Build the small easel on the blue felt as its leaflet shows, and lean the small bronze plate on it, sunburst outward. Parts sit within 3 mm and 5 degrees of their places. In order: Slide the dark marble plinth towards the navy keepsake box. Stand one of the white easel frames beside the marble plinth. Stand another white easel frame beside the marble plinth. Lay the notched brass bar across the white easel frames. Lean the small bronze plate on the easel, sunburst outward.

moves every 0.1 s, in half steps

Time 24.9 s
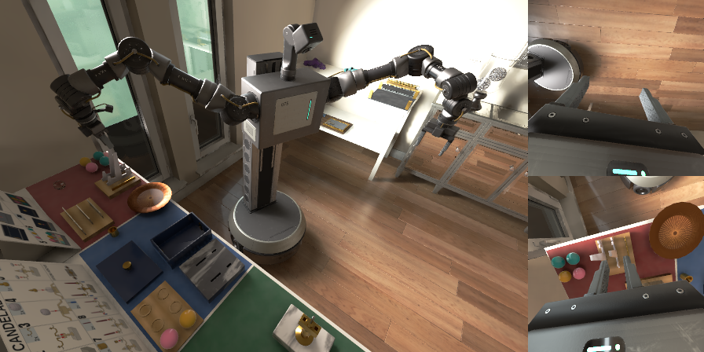C543 R347657459513598516578500437026e395571472 L695654471500600500568500427090e675577528

R496536517
R498522502
hold
R502500500
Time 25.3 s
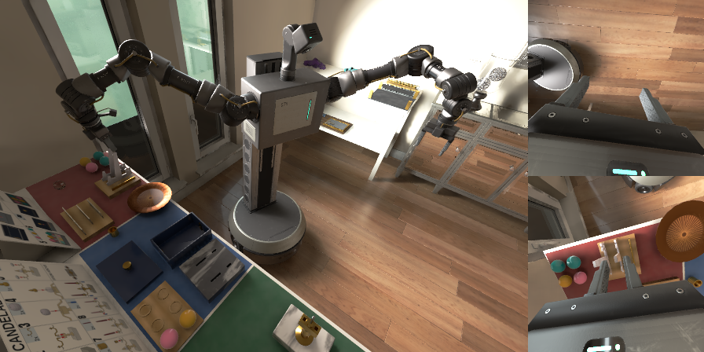C543 R346663461513598516578500437026e393573475 L695653470500600500568500427090e675577528

hold
hold
hold
hold
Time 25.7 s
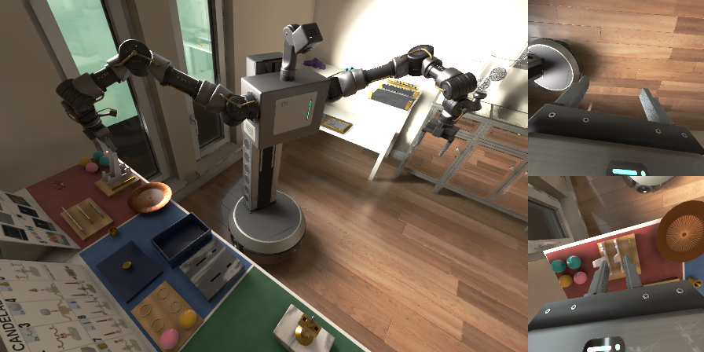C543 R346663461513598516578500437026e393573475 L695653470500600500568500427090e675577528

R498514502500498500500
R497530504
R499550504500496498500
R498564502e484532502
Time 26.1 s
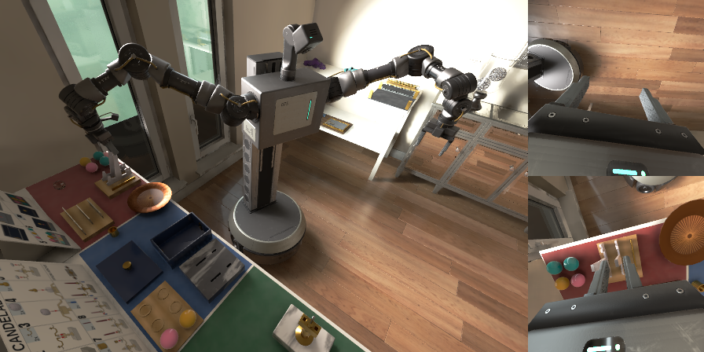C543 R346670462513598516579500439026e392577476 L695653470500600500568500427090e675577528

R500570500
R500564500500500502492
R500548500
R500530500
